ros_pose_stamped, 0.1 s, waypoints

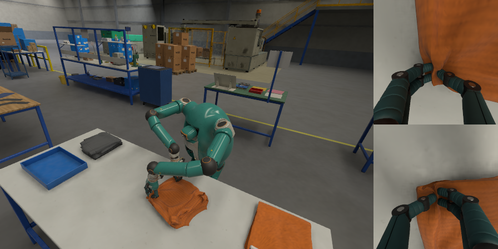R 318 129 21, -3 14 -99, -24 96 14, 0, tips 0 -7 141, 12 10 144, -12 10 144. L 522 174 22, 4 -13 -99, -24 96 -13, 4, tips 0 10 141, 12 -12 145, -12 -11 144. Base. Camera 804 921 909, -51 -74 -45, -84 55 5
right_pose: {position: {x: 0.3178, y: 0.1293, z: 0.0210}, orientation: {x: 0.120, y: -0.990, z: -0.070, w: 0.008}}
right_gripper: {position: 0.0000}
right_thumb: {thumb_x: 0.0000, thumb_y: -0.0071, thumb_z: 0.1407}
right_index: {index_x: 0.0115, index_y: 0.0099, index_z: 0.1441}
right_middle: {middle_x: -0.0115, middle_y: 0.0096, middle_z: 0.1440}
left_pose: {position: {x: 0.5224, y: 0.1741, z: 0.0223}, orientation: {x: -0.122, y: 0.990, z: -0.065, w: 0.011}}
left_gripper: {position: 0.0038}
left_thumb: {thumb_x: 0.0000, thumb_y: 0.0095, thumb_z: 0.1413}
left_index: {index_x: 0.0115, index_y: -0.0118, index_z: 0.1446}
left_middle: {middle_x: -0.0115, middle_y: -0.0109, middle_z: 0.1440}
base: {forward: 0.0000, left: 0.0000, turn_left: 0.000}

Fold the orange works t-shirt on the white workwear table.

right_pose: {position: {x: 0.3189, y: 0.1309, z: 0.0290}, orientation: {x: 0.120, y: -0.990, z: -0.069, w: 0.009}}
right_thumb: {thumb_x: 0.0000, thumb_y: 0.0120, thumb_z: 0.1296}
right_index: {index_x: 0.0115, index_y: -0.0076, index_z: 0.1358}
right_middle: {middle_x: -0.0115, middle_y: -0.0074, middle_z: 0.1361}
left_pose: {position: {x: 0.5218, y: 0.1769, z: 0.0283}, orientation: {x: -0.122, y: 0.990, z: -0.065, w: 0.011}}
left_gripper: {position: 0.0000}
left_thumb: {thumb_x: 0.0000, thumb_y: -0.0109, thumb_z: 0.1298}
left_index: {index_x: 0.0115, index_y: 0.0065, index_z: 0.1362}
left_middle: {middle_x: -0.0115, middle_y: 0.0063, middle_z: 0.1362}
base: {forward: -0.0002, left: 0.0004, turn_left: 0.000}
